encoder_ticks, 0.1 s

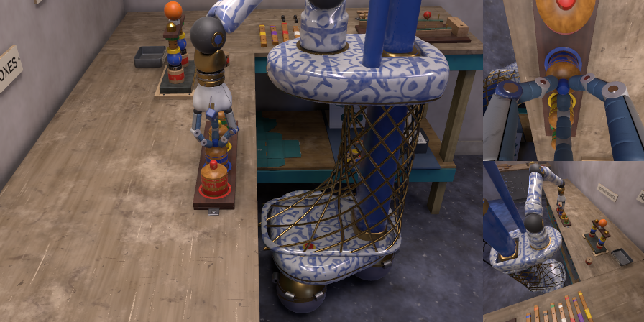R joints -77 54 -32 76 30 59 67, 355 479 932, -1 0 -100, 89 -45 -1, 15, tips 0 -16 145, 14 8 145, -12 7 144. Torso joints 591. Base. Camera 252 1452 1517, 4 -83 -55, -100 -3 -2
1175,2658,1688,2915,2390,2715,2808,15,0,-16,145,14,8,145,-12,7,144,591,0,0,2048

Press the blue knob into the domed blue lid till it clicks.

1175,2658,1688,2915,2390,2715,2808,21,0,-20,145,18,10,145,-15,9,144,591,0,0,2048
